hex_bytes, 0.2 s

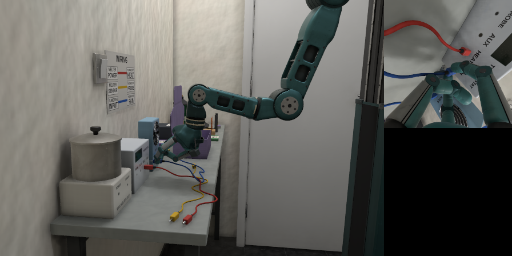R -96 272 981, -71 69 9, -69 -72 9, 21, tips 0 29 104, 13 7 149, -11 6 148. Base. Camera 1130, 0 17 99, 100 -1 0

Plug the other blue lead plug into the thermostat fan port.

8267F685B800800800F53800800800800800800800800800800800800
